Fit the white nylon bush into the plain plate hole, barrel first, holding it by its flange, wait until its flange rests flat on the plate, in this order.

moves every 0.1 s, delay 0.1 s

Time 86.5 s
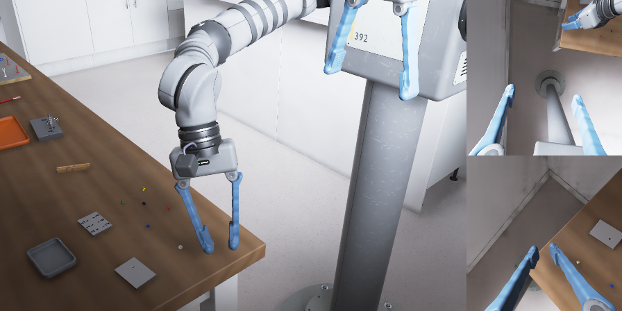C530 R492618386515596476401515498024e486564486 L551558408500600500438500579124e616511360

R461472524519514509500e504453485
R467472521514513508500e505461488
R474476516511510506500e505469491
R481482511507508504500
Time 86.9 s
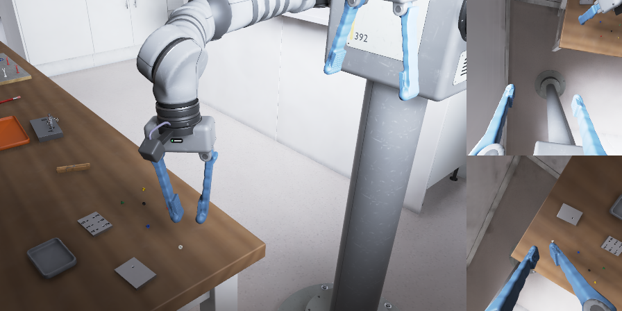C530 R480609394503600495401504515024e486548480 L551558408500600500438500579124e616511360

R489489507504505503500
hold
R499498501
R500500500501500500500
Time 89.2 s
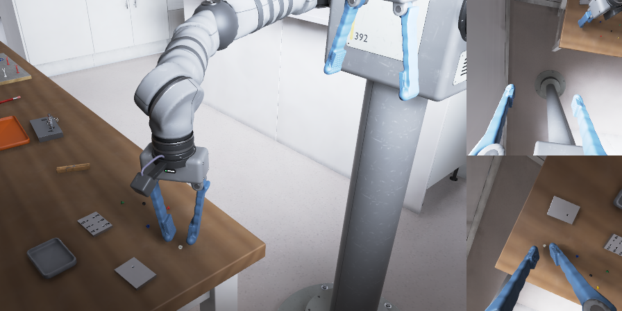C530 R476623395500600500402500520024e490552477 L551558408500600500438500579124e616511360

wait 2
R499503497500502500500
R499506496500504500500
R499509494500506500500
R499510495500507500500
R499510496500506500500
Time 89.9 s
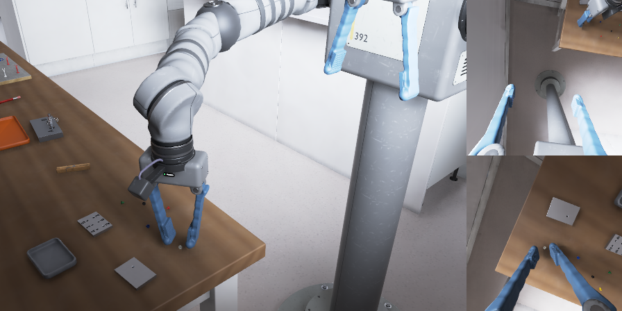C530 R476624394500600500403500524024e492552476 L551558408500600500438500579124e616511360

R499509497500505500500
R500508498
R499508500
R500507500
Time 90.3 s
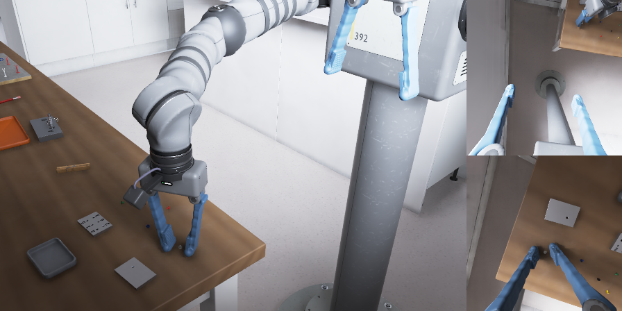C530 R476627393500600500405500530024e494554474 L551558408500600500438500579124e616511360

R500506500
hold
R500506500500500500500
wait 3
R500506500500500500490
R500506500500500500490
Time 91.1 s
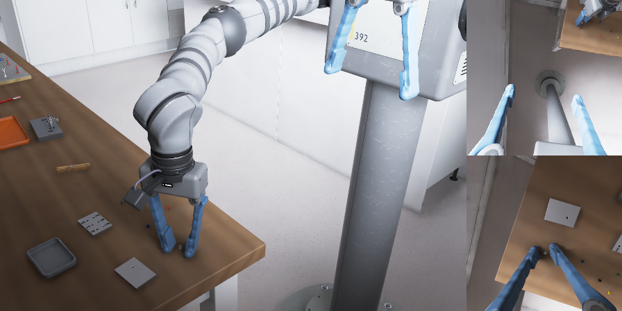C530 R476628393500600500405500530024e494554474 L551558408500600500438500579124e616511360

R500506500500500500490
R500506500500500500490
R500505500500500500493
hold
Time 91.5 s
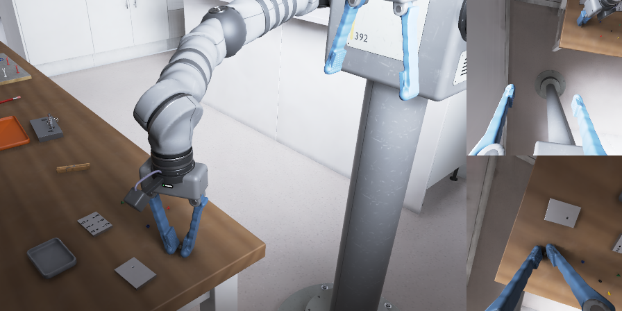C530 R476628393500600500405500530005e494554474 L551558408500600500438500579124e616511360

hold
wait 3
R500502501500500500505
R500500501
R500497501
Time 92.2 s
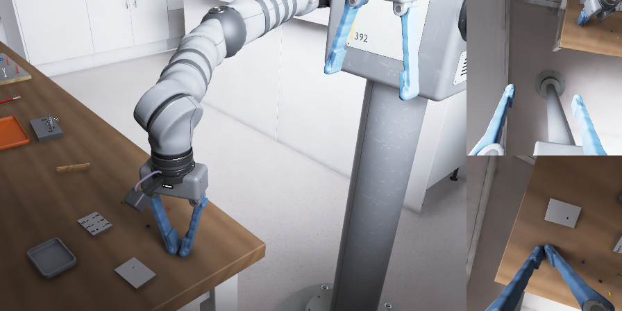C530 R476628393500600500405500530004e494555474 L551558408500600500438500579124e616511360

R500494501
R500491500500500500505
R499489500500500500497
hold
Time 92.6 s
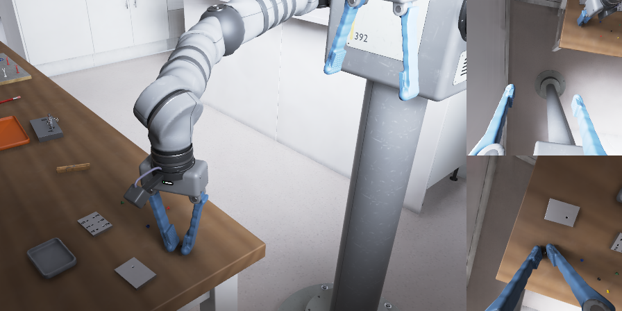C530 R476627393500600500405500530011e493554475 L551558408500600500439500579124e616511360

R500496500
hold
hold
hold
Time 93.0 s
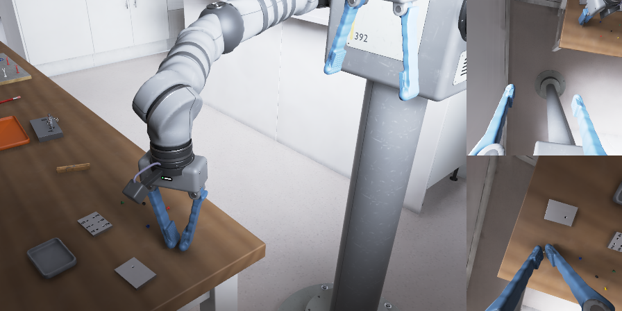C530 R476625393500600500405500530006e493553475 L551558408500600500438500579124e616511360

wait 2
R500498502500500500518
R500496504
R500496506
R501498506
R501499505
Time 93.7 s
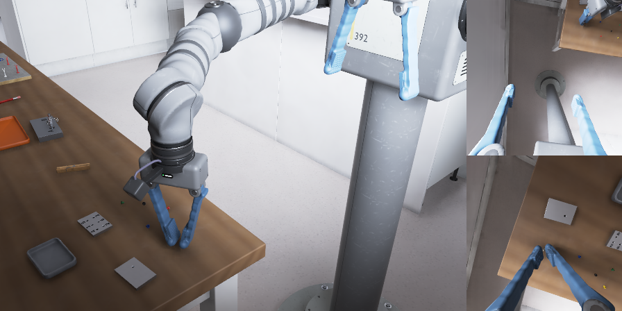C530 R476624394500600500405500530008e491552476 L551558408500600500438500579124e616511360

hold
hold
hold
hold
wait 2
